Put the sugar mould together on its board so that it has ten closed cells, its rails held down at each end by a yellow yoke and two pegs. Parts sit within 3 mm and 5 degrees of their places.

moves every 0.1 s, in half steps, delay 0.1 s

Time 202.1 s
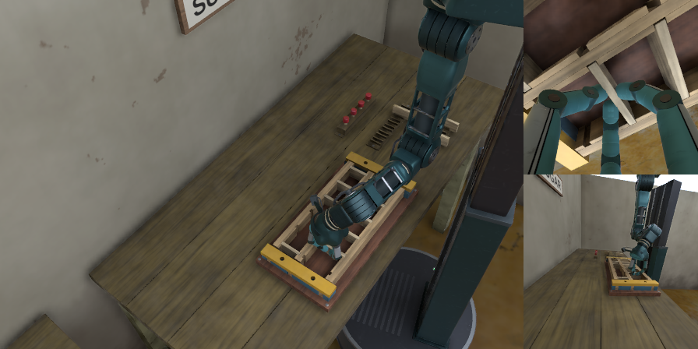C550 R523803430506600508598496482010t500488651i513508652m490506650e582750471

Rt500491502i505503500m492505502
Rt500490502i506504500m491505503
Ri506503500m493504502
Rt500498500i503502500m497502501
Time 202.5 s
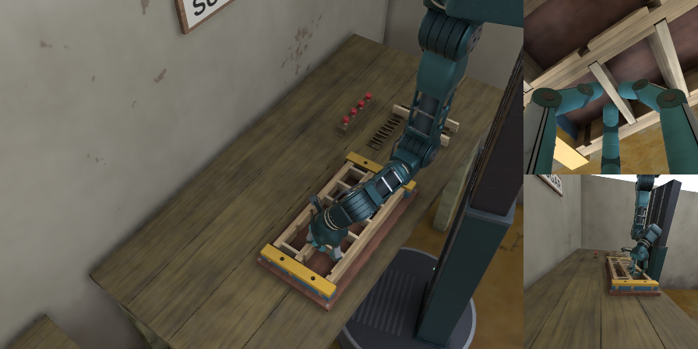C550 R522803430506600508598496482023t500480652i517510652m483510652e582750471

hold
hold
R500496500
R500490500
R500482502
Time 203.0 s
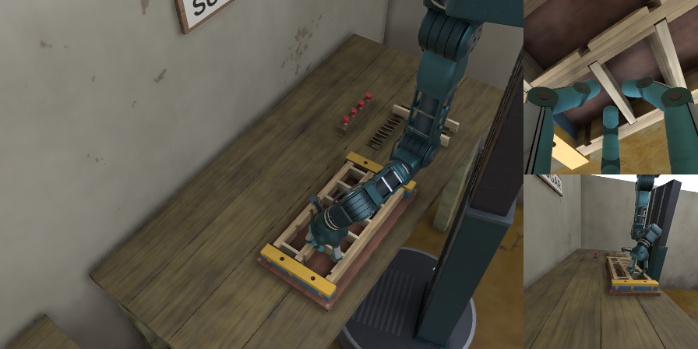C550 R522803430506600508598496482030t500477652i520512652m480511653e582750471

R497474507500504500500
R484470528500514500500
R472470552500526500500
R465478566500534502500
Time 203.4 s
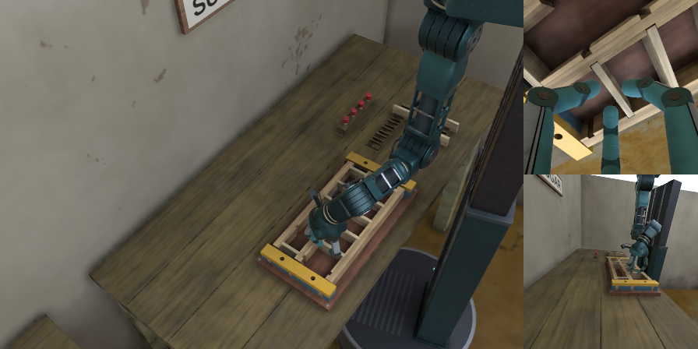C550 R521798433506600507597496478030t500477652i520512652m480511653e581750471

R465488575500536502500
R470496580500536500500
R474498581500538500500
R478498579502538502500
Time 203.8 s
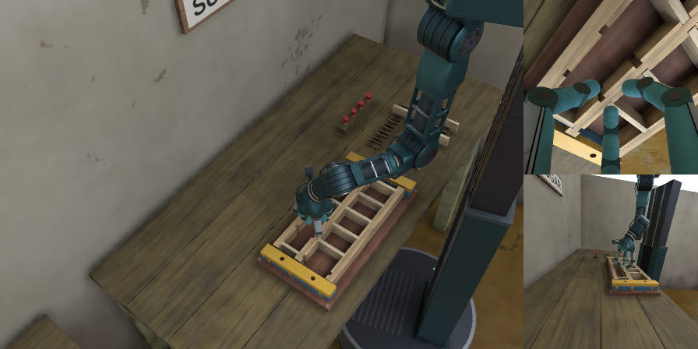C550 R514795448507600504589496454030t500477652i520512652m480511653e581750471

R484500580502536502500
R490500582500536502500
R494500582500538500500
R498500583502538500500
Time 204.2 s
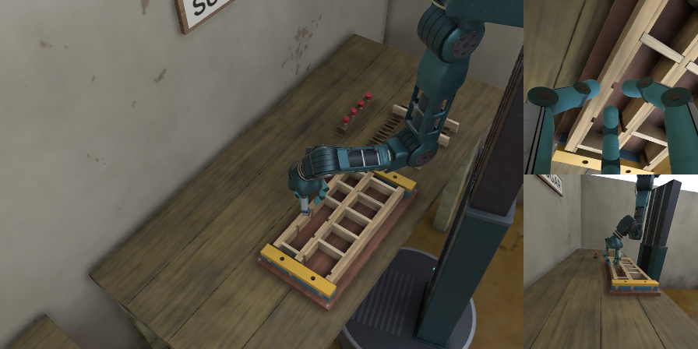C550 R510794466507600502572496431030t500477652i520512652m480511653e580750472

R502500582502536502500
R509500581502536502500
R513500582502536500500
R519500581502536500500
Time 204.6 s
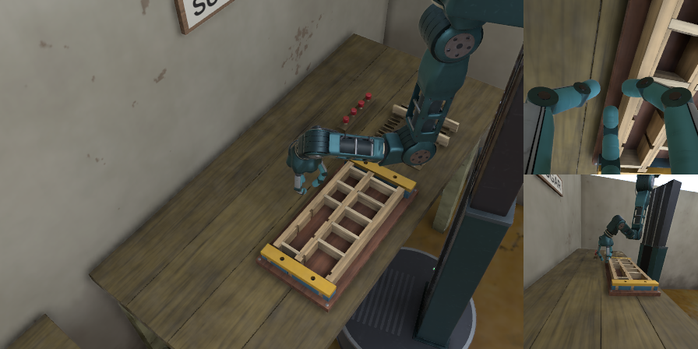C550 R510795483506600500551496414030t500477652i520512652m480511653e580750473

R523500580502538500500
R527500579502538500500
R530500575502536500500
R537500572502536500500
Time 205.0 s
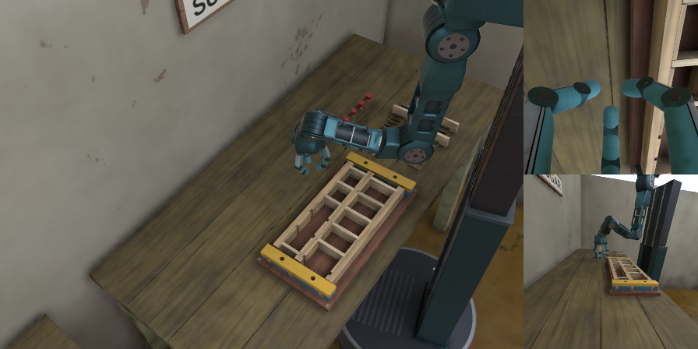C550 R515795501506600498525497403030t500477652i520512652m480511653e580750475

R541500571502536500500
R544498568502536500500
R548498566502538500500
R553500563502538500500
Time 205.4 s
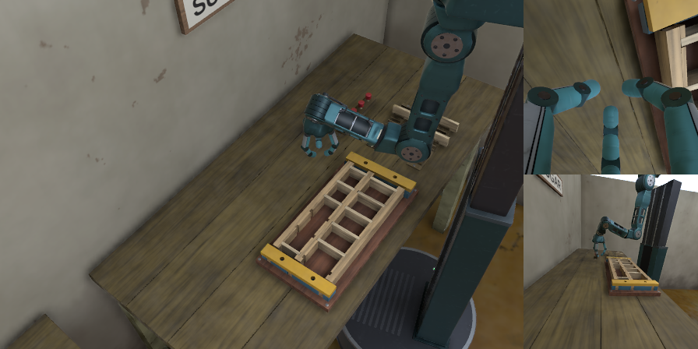C550 R523795516504600497498497400030t500477652i520512652m480511653e580750476

R556500560502536500500
R558500556502536500500
R563500553502538500500
R566500548502538498500
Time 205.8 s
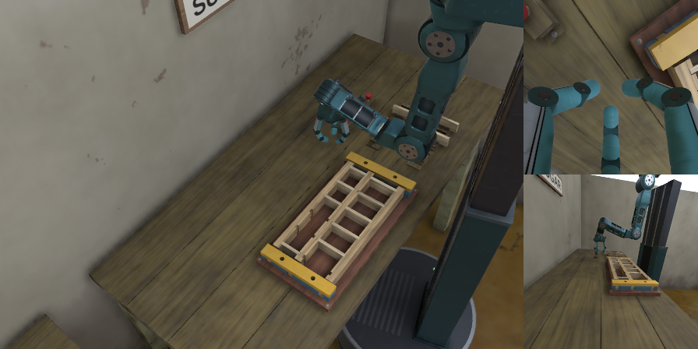C550 R535794529502600496471497404030t500477652i520512652m480511653e581750477

R569500544502536498500
R570500540502536500500
R572500537502538500500
R575500533502538498500
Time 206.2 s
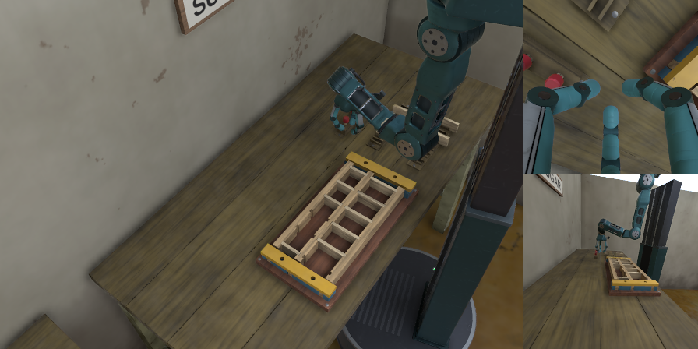C550 R549795539501600497445498416030t500477652i520512652m480511653e582750477

R576500527502536498500
R577500523502536498500
R578500517500536498500
R579498513500536498500
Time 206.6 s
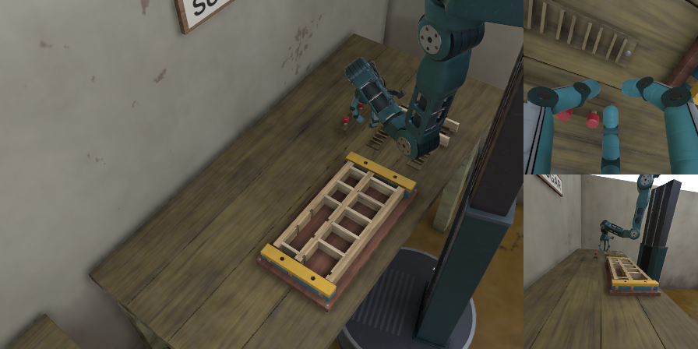C550 R566795545500600497424498435030t500477652i520512652m480511653e583750478

R582500510502538498500
R581500504502538498500
R580500497500536498500
R581500493500536498500
